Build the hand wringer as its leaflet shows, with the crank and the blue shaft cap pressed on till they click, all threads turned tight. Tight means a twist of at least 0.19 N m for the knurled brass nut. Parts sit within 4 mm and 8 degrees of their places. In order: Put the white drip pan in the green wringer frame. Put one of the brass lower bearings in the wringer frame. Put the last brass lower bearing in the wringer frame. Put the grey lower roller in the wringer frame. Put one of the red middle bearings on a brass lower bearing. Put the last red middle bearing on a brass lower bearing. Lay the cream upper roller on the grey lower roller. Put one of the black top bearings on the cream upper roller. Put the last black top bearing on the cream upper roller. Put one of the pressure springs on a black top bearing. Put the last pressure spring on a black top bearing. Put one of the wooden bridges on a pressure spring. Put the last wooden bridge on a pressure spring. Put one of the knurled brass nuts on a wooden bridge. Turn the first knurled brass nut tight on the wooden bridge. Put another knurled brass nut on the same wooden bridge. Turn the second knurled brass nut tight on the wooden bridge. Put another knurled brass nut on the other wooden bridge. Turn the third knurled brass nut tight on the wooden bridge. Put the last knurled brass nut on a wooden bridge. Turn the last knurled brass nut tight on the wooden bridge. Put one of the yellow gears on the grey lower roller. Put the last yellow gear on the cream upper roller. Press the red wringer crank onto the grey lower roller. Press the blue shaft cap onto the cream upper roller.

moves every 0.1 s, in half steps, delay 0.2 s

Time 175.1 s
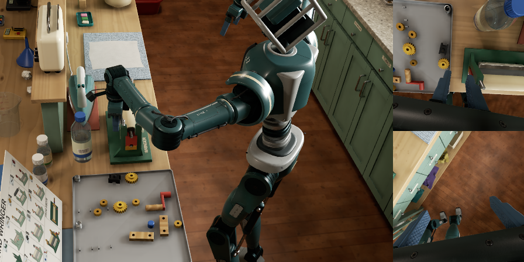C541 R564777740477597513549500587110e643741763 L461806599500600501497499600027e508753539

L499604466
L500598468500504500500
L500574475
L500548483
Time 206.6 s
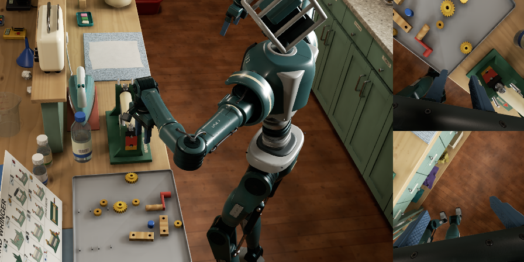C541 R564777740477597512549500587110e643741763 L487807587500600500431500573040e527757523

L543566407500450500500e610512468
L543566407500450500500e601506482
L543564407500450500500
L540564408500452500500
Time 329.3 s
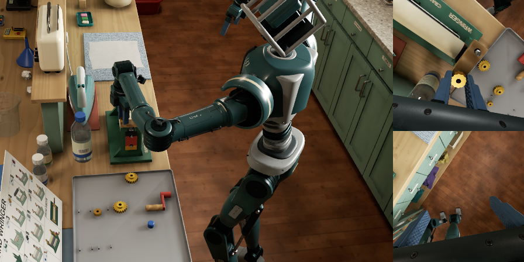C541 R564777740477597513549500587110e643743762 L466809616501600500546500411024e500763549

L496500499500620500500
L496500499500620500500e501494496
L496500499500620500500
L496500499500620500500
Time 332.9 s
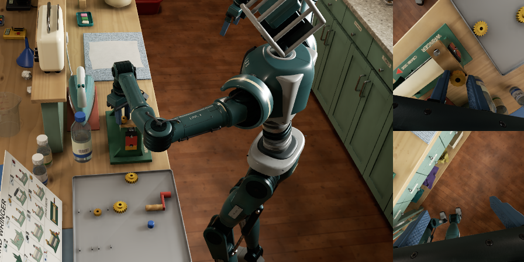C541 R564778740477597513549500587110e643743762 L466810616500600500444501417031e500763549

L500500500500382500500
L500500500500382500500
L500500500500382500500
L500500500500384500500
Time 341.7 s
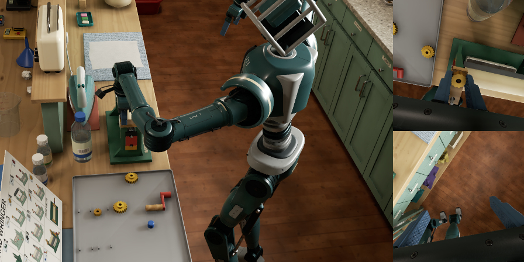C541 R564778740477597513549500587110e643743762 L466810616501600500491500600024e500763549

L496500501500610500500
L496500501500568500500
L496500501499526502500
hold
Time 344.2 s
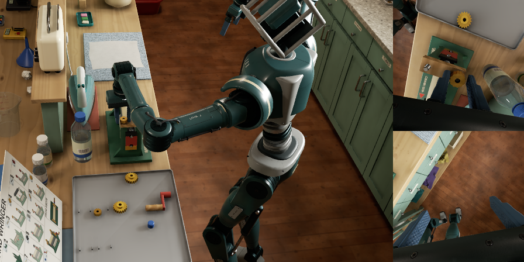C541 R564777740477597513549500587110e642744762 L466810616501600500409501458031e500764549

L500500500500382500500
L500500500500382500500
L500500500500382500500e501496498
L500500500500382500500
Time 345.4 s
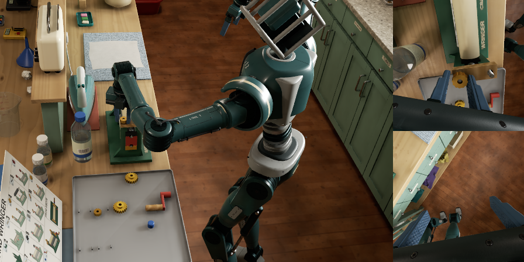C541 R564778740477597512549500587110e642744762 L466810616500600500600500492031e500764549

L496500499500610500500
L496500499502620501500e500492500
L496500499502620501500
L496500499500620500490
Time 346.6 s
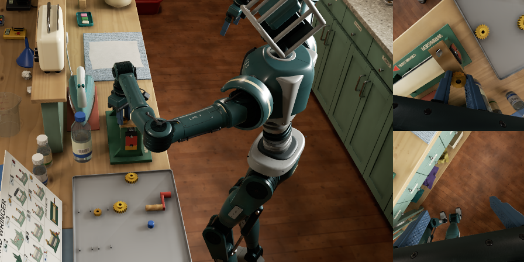C541 R564777740477597513549500587110e642744762 L466810616501600499433500426024e500764550

L496500501502620501500
L496500501500622500500
L496500501500620500500
L496500501500620500500
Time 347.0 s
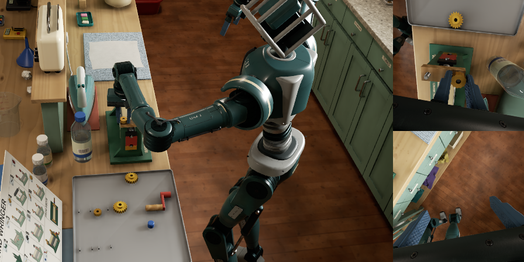C541 R564777740477597513549500587110e642744762 L466810616500600500400500504024e500764549

L497500501500620500500e501496498
L497500501501620498500
L497500501501622498500
L497500501500622500500
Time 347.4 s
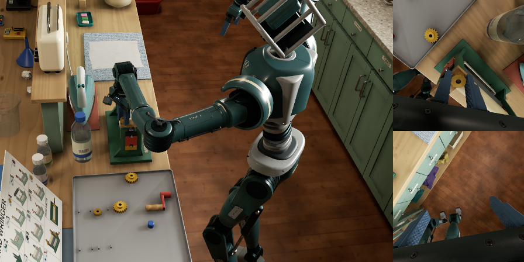C541 R564777740477597513549500587110e642744762 L466810616500600500439500579024e500764549

L497500501500620500500
L497500501500620500500
L498500499500620500500e501496498
L498500499500604500510
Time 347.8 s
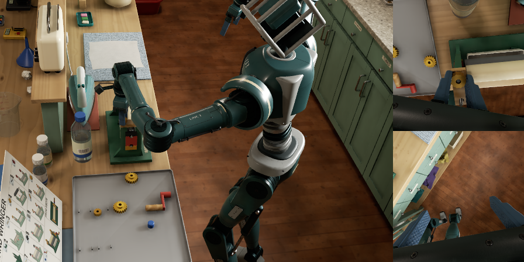C541 R564777740477597513549500587110e642744762 L466810616501600500523500597024e500764549

L496500499500522500507
L498500499500434500500
L500500500500394500500
L500500500500384500500
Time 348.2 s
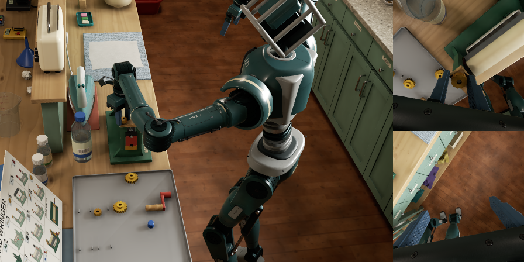C541 R564777740477597513549500587110e643744762 L466810616501600500559499581031e500764549

L500500500500382500500e501496498
L500500500500384500500
L500500500500384500500
L500500500500384500500
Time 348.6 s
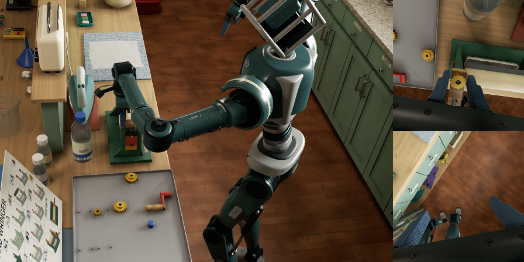C541 R564777740477597513549500587110e643743762 L466810616501600500477500597031e500764549

L500500500500382500500
L500500500500384500500e501498498
L500500500500382500500
L500500500500382500500
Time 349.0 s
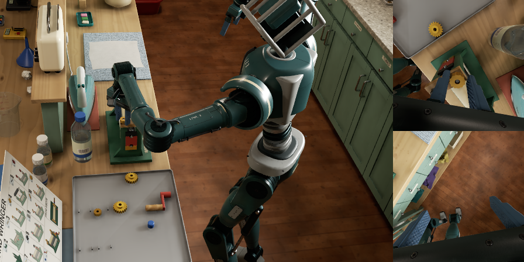C541 R564777740477597513549500587110e643743762 L466810616501600500411500546031e500764549

L500500500500384500500
L500500500500384500500e501498498
L500500500500382500500
L500500500500390500500
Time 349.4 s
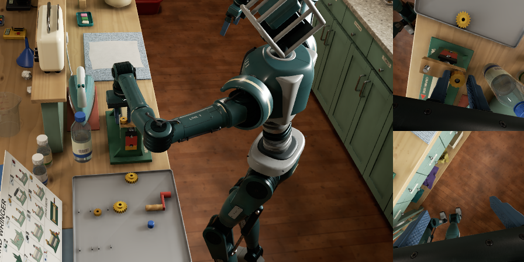C541 R564777740477597513549500587110e643744762 L466810616501600500408501461031e500764549

L500500500500432500500
hold
hold
L500500500500500500500
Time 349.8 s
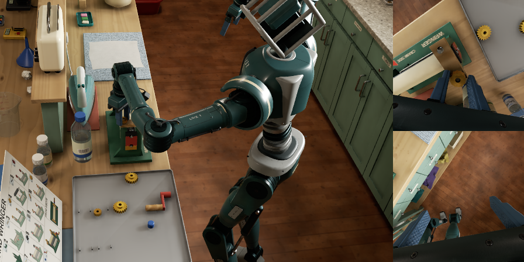C541 R564777740477597513549500587110e642744762 L466810616501600500449501414031e500764549

hold
L500500500500506500485
L500500500500532500500
L500500500500560500500
L499500497497574501500
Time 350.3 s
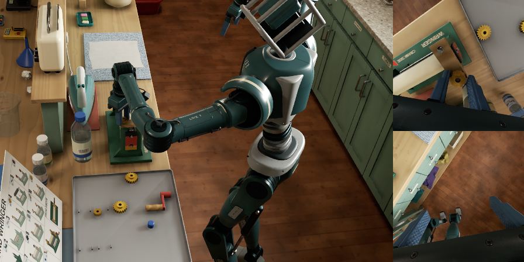C541 R564777740477597513549500587110e642744762 L466810616501600501445501417027e500764549

L499500497499578502500e501494498
L499500497500578500500
L499500497500578500490
L497500497500578500500
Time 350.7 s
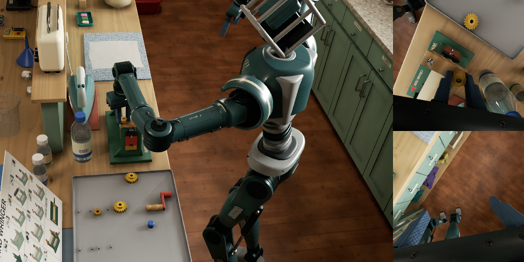C541 R564777741477597513549500587110e642744762 L466810617500600500410501457024e500764549

L497500497500578500500
L497500497500578500500
L497500497500576500500
L498500499500470500500
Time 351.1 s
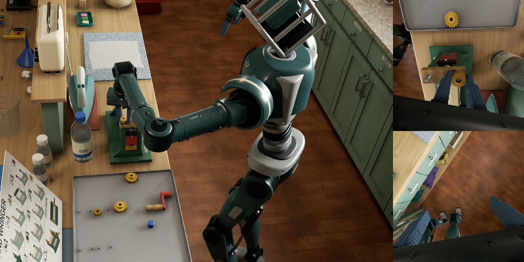C541 R564777741477597513549500587110e642744762 L466810617501600501401501513024e500764549

hold
hold
hold
hold
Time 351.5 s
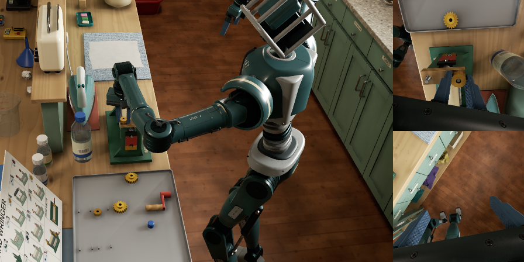C541 R564777740477597513549500587110e642744762 L466810616501600500400501508024e500764549

L499500502500512500500
L499500502500526500500
L499500502500534500500
L499500502500534500500
L499500502500522500500
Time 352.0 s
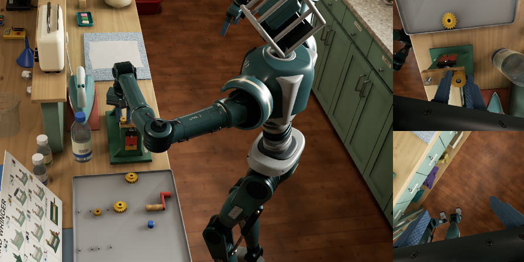C541 R564777740477597513549500587110e642744762 L466810616501600500401501516024e500764549

L498500499502510501500
hold
hold
L498500499500502500510
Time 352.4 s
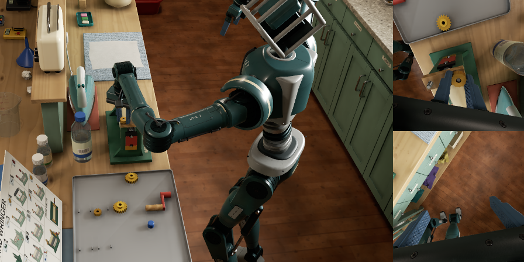C541 R564777740477597513549500587110e642744762 L466810617501600500405501530024e500764549

hold
hold
hold
hold
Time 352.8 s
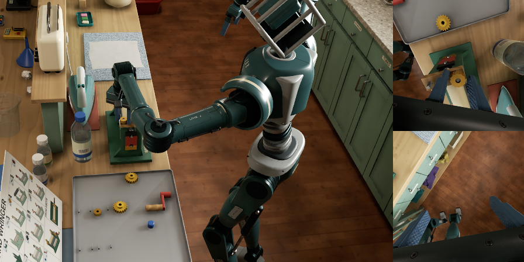C541 R564777740477597513549500587110e642744762 L466811616501600501405501531034e500764549

L500488500
L499474496500498500504
L496460475499492502500
L490456450499482502500
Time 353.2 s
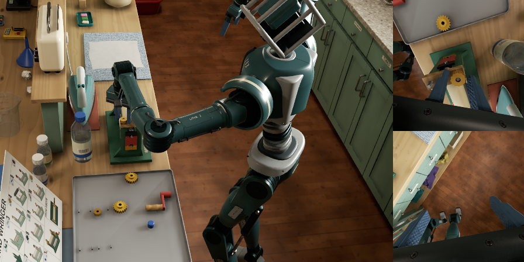C541 R564777740477597513549500587110e642744762 L466809616501600501405501531034e500764549

L486470423500472500500
L480492404500464500500
L478522399498462499500
L479548400498460499500
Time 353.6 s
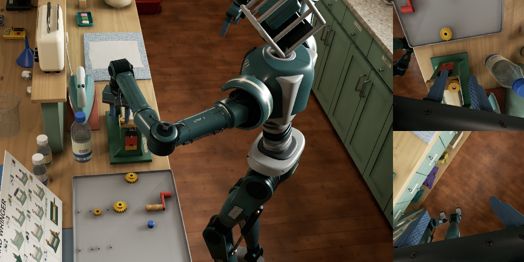C541 R564777740477597513549500587110e642744762 L464801604500600501401500516038e504762544

L480566404500460500500
L479572406500460500500
L479572408500460500500
L479574408500460500500
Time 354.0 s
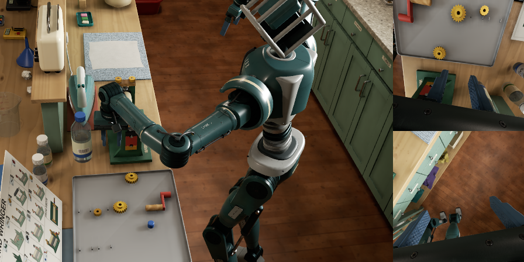C541 R564777740477597513549500587110e643744762 L459813582500600500401500486038e514763532

L479574406500460500500
L481572409499460502500
L481570413499460502500
L483564420500464500500
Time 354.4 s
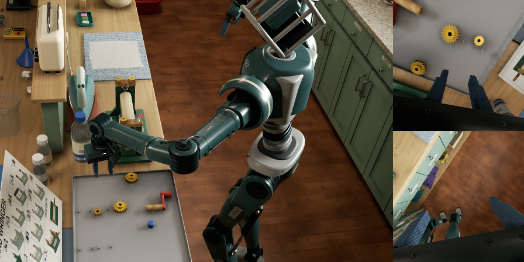C541 R564777740477597513549500587110e643744762 L455829561501600500410501457038e520763527

L487548439500474500500
L490532461499484502500
L495514484499492502500
L499504496
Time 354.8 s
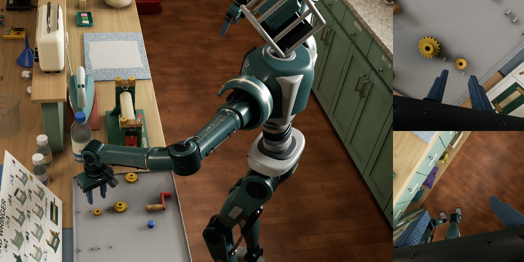C541 R564777740477597513549500587110e643744762 L451841546500600500422500437038e521764527

hold
hold
L500506500
L502514501
L504528501
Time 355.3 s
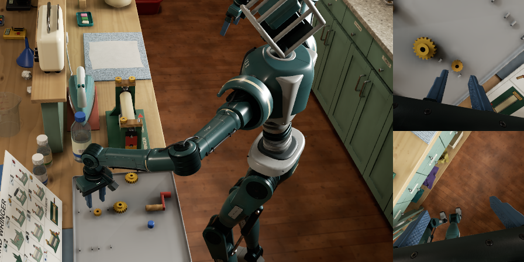C541 R564777740477597513549500587110e642744762 L451842544500600500424500435038e521764527

L504538501501498498500
L502542501
L502540501
L503534499
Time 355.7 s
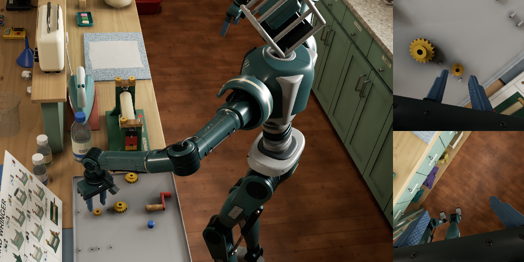C541 R564777740477597513549500587110e642744762 L452848544500600500424500435038e520765527

L502526501
L500514500
L498508499
hold
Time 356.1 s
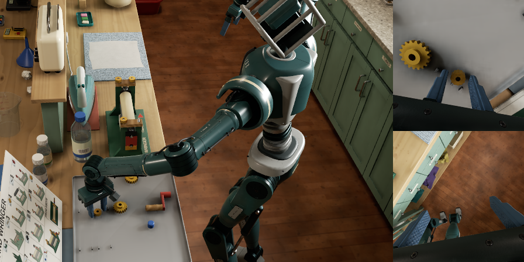C541 R564777740477597513549500587110e642744762 L452855544500600500424500435038e518767529

hold
L500500500502500501476
hold
hold
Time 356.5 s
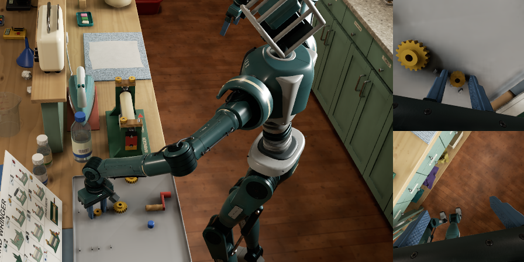C541 R564777740477597513549500587110e642744762 L452856544500600500424500435038e518768529

hold
hold
hold
L500492500
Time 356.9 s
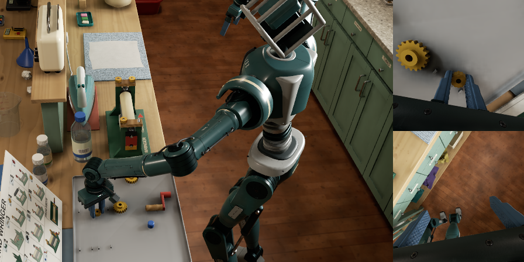C541 R564777740477597513549500587110e642744762 L452856544500600500424500434024e518768529

L501480503
L503460510498498499500
L509442518498494499500
L515428541500488500500
L523422561500482500500
